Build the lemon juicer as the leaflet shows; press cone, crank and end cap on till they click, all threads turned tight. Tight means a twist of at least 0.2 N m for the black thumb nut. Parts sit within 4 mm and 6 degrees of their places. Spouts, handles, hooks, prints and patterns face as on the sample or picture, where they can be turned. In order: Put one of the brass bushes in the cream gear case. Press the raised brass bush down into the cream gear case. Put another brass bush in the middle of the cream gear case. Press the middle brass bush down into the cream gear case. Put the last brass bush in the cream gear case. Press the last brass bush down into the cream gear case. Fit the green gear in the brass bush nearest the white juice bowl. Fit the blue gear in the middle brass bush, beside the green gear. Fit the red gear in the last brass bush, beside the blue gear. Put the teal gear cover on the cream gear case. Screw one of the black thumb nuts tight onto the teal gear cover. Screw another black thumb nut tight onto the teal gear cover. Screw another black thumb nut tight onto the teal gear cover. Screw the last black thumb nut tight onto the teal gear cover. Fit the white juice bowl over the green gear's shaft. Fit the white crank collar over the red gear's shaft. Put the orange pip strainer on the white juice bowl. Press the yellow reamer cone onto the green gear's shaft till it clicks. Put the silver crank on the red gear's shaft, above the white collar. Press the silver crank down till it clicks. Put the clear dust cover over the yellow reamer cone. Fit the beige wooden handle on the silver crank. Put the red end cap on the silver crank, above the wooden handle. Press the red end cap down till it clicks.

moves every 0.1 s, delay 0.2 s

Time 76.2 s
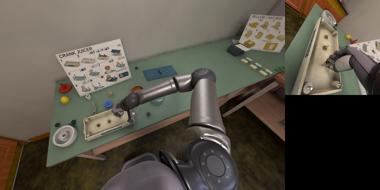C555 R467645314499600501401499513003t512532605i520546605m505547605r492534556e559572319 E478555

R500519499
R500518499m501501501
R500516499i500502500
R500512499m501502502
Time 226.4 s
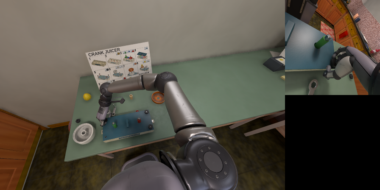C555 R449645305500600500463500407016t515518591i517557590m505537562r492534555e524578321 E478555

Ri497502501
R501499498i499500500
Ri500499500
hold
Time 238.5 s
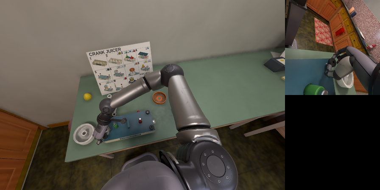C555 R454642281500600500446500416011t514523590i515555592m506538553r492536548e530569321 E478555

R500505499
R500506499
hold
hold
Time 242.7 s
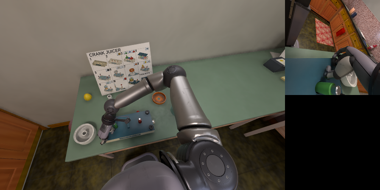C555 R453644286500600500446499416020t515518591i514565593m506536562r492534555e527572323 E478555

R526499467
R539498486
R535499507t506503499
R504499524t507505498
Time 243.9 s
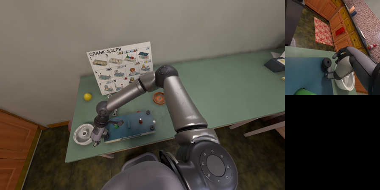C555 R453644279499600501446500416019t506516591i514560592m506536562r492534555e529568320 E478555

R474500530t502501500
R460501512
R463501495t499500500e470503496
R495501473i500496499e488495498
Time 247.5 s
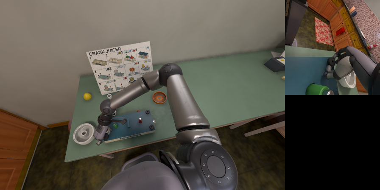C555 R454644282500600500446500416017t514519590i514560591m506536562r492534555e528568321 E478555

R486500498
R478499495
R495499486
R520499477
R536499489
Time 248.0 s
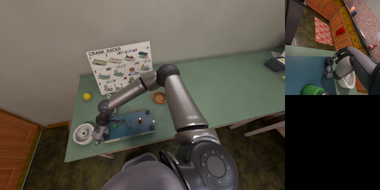C555 R449644281500600500446500416018t514517591i514560591m506536562r492534555e523568320 E478555

R535500506
R507499521t509503498
R475500530t503501499
R460501512t500501500e471513497
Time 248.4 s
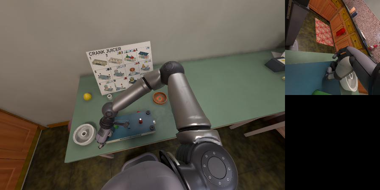C555 R459644280500600500446500416018t513518591i514560591m506536562r492534555e531566321 E478555

R464501493t499500501e471504496
R496501471i500496499e488494498
R526498467i500499500e510485501
R539498487
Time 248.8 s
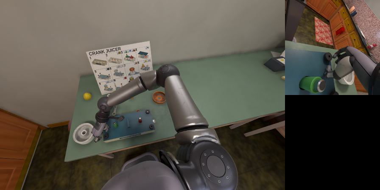C555 R449644283500600500446500416017t514519591i514561591m506536562r492534555e524569320 E478555

R536499507499499499500t507502499
R511499518500495500500t512504498
R483499524500491500500t503501499
R478501511500488500500
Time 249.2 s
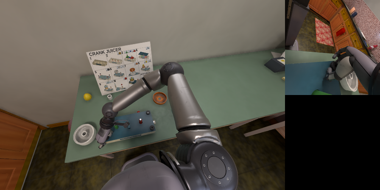C555 R459644280500600500447500415018t513518591i514560591m506536562r492534555e532567321 E478555

R484500501500488501500t499500500
R489500497501489501500
R491500496500489500500
R491499498
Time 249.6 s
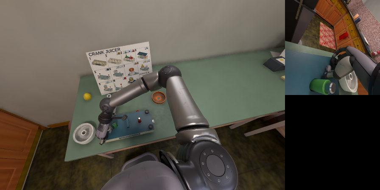C555 R455645283500600500462500408016t514519590i516559591m506536562r492534555e525571321 E478555

R495500498500496499500i497501500
Ri499500500
hold
R501499499
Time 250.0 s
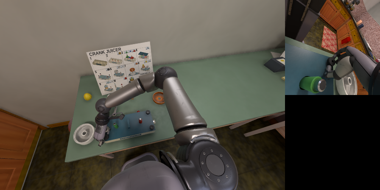C555 R454645282500600500468500405017t514519590i514560591m506536562r492534555e525572320 E478555

hold
hold
Rt500505500i501495500
hold
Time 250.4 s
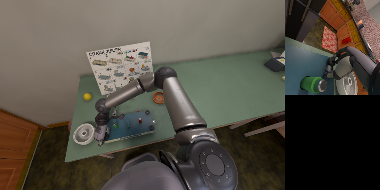C555 R454644282500600500468500405017t514519590i514560592m506536562r492534555e524572321 E478555

Ri501495500
Rt500502499i500496498
Rt501512495i502487493m500500498r500500498
Rt502521489i504480487m500500497
Rt503523488i505478486r500500498
Rt503524487i505476485m500500497r500500498
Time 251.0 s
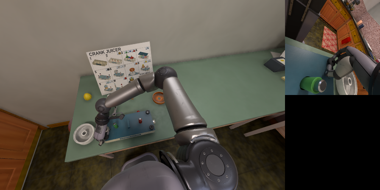C555 R454644282500600500468500405011t514523590i514556591m506536561r492534554e524572321 E478555

Rm500500497r500500498
Rr500500498
Rt503524486i505476484m500500497r500500498
hold
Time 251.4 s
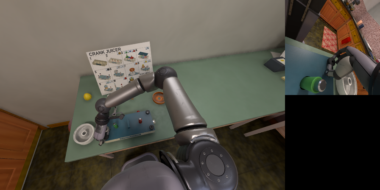C555 R454644282500600500468500405011t514523591i515556592m506536558r492534551e524572320 E478555

Rm500500497r500500498e488472496
Re479460492
Re478456490
Rm500501499r500501498e481466489
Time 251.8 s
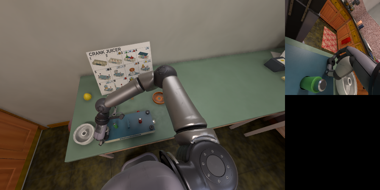C555 R454644281500600500468500405011t514523591i514556592m506536554r492534549e521565319 E478555

R500500499500506500500
R500500499500514500500
R500500499500520500500
R500500500500523500500
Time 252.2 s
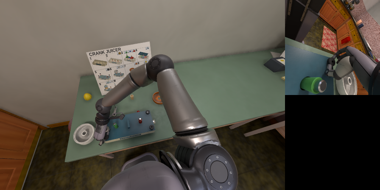C555 R454644282500600500462500407011t513523591i515556592m506537553r492535547e517556317 E478555

R499500500500524500500
R499500500501524500500
R499500500501524500500t508524486r500501500
R500500500500524500500
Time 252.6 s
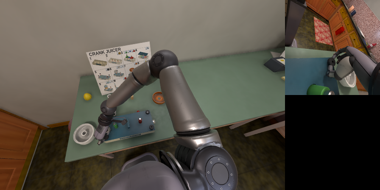C555 R454644282500600500439500421011t510523591i515556592m506537553r492535547e519551316 E478555

R500500500500524500500
R499500500500523500500t510525485
R499500501500519500500
R499500501500514500500
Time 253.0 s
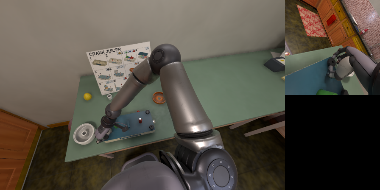C555 R454644282500600500419500441010t508523591i516555592m506537553r492536547e518545314 E478555

R500500501500511500500
R500500501500509500500
R500501501500509500500t512525484
R500501501500508500500
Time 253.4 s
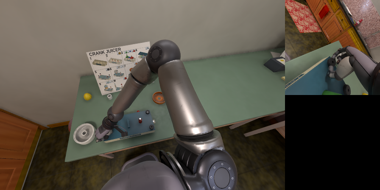C555 R454644282500600500412500453010t508524591i516555592m506537553r492536547e516542312 E478555

R500500501501508500500
R500500501500509499500
R500500501500509499500
R500500500500500500500
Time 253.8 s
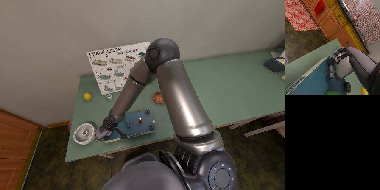C555 R454644282500600500407500462010t508524591i516556592m506537553r492536547e515541311 E478555

Rt514525483
hold
hold
hold
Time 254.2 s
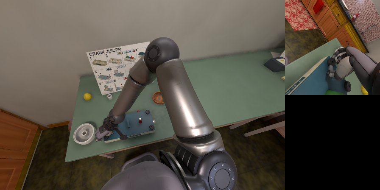C555 R454644282499600500408499460010t510524591i516556592m506537553r492536547e515541310 E478555

R500500499500500500500t511525485i503477485
R500500499500493500500t506513494i501488494
R500500499500487500500t500499500i500499500
R500500499500488500500t499498500i500502500
Rt499497500i500503500
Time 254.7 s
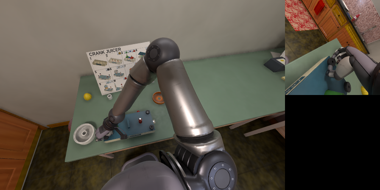C555 R454644282499600500410499456011t511523591i516556592m506537553r492536547e516542312 E478555

R500498499t499496500i500504500
R500494499t500493500i499507500m500499503r500499502
R500482500t502495499i498505499m500500505r500499504
R500469500m500499506r500499504
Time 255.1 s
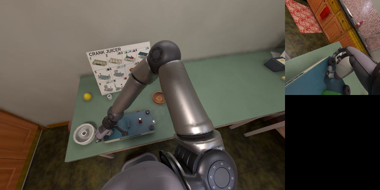C555 R454644282499600500414499449017t510519591i516560592m506537553r492536547e517543312 E478555

R499459499i498500499m500500505r500499505
R500458499t502500500m500500504r500499504
R500470498r500499503
Rm500500502
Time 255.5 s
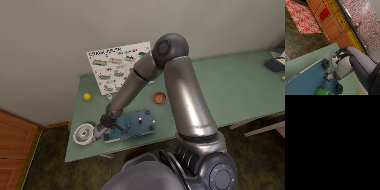C555 R454634282499600500414499449022t512515590i514564591m506536560r492534553e522534309 E478555

Rr500500501
R499499500
hold
hold
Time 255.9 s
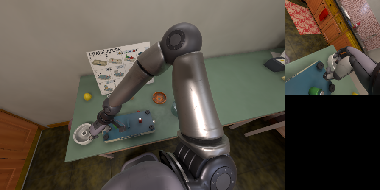C555 R454628282499600500414499449022t514515590i513563591m506536562r492534555e524532308 E478555

Rt500499503i500503504m499500503
Rt500492510i501511511m499504519
Rt502482513i502520513m499521536
Rt500479509i504521507m500541536
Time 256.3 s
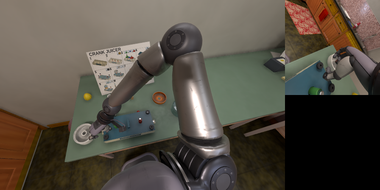C555 R454628282499600500414499449027t514513594i513568597m505536569r492534555e524532308 E478555

Rt500483503i505510502m500544523
Rt498491500i505505499m502532506
Ri503502500m501518501
Rt499498500
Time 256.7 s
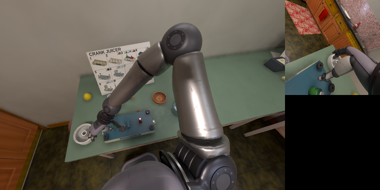C555 R454628282499600500414499449081t514491604i519588604m505581606r492534555e524532308 E478555

hold
hold
R497500497499498500500m500500499
R492499491498494500500
R485498483496489500500e493519511
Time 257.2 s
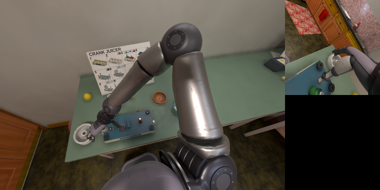C555 R454628282499600500414499449081t513489603i520589604m505590606r492534555e524532308 E478555

R478496478495484501500e491530516
R473495479495482501500e491542520
R469494486497483501500e490550520
R467494497500488501500e492556519
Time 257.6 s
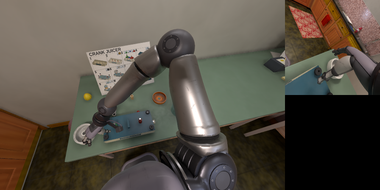C555 R448627275499600494424496435081t513489603i520589604m505590605r492534555e521541313 E478555

R467494509503494501500e492557515
R470497520505500501500e495555511
R475499526505505500500e498547507
R482501526504507499500e500537504
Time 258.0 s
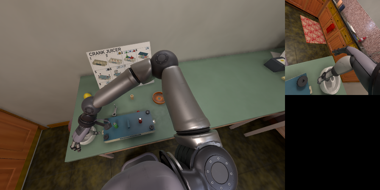C555 R438625275499600495432496427081t513489603i520589604m505590605r492534555e518560318 E478555

R489501519503506499500e501525502
R495501510e501514501
hold
R499500500501501500500
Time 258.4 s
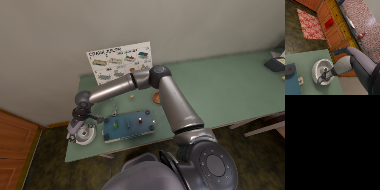C555 R432626284500600499427499432081t513489603i520589604m505590605r492534555e518571319 E478555

hold
hold
R492508501t500505501i500497501m500496500
R484518504t500514501i500488501m500487500
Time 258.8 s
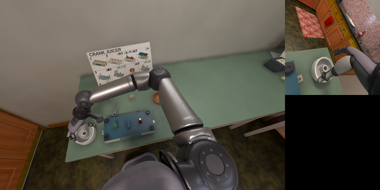C555 R431626284500600500426500433081t513489603i520589604m505590605r492534555e518571319 E478555

R476528506t500513501m500487500
R473533507i500489500m500487501
R475531506t500506500i500489499m500488500
R481526505i500488500m500489500
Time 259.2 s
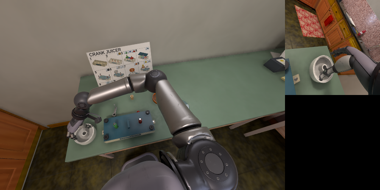C555 R425634286500600500426500433062t513502606i520577605m505576605r492534555e511576317 E478555

R489516503t500502498i500495500m500495500
Rt500505500m500499500
Rt500511500i500494500m500494499
R500499499t500503500i500498500m500499500
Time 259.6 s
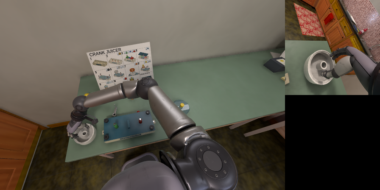C555 R420641288500600500426500433048t513506604i520567605m505566605r492534555e507581314 E478555

Rt500501500m500499500
Rt500501500m500502501
Rm500501500
R500504499
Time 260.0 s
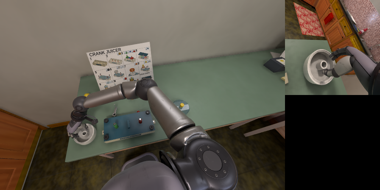C555 R420641288500600500426500433040t513513605i520565605m505565605r492534555e506581314 E478555

R501513498e501511499
R501520498
R501520498
R501514499
hold
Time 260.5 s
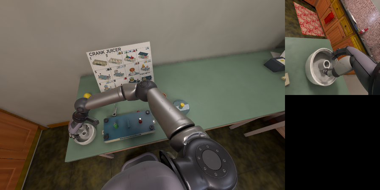C555 R420646287500600500426500433039t513513605i520565605m505565605r492534555e506584313 E478555

hold
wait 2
Rt500505500i500495500m500495500
hold
Rt500505500i500495500m500495500
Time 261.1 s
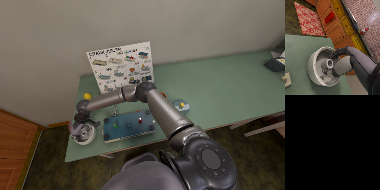C555 R420648287500600500426500433039t513514605i520565605m505565605r492534555e506585313 E478555

Rt500505500i500495500m500495500
Rt500505500i500495500m500495500
Rt500505500i500495500m500495500
Rt499500500i500495500m500501500
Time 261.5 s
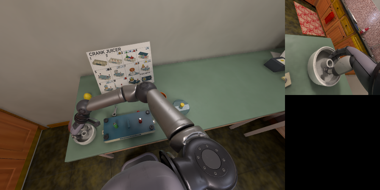C555 R420648287500600500426500433026t513520605i520558605m505558605r492534555e506585313 E478555

Rt500505498i500498499m500498499
Rt501512497i499496499m500495498r500500498
Rt501514496i499496498m500494498
Ri499494498r500500498
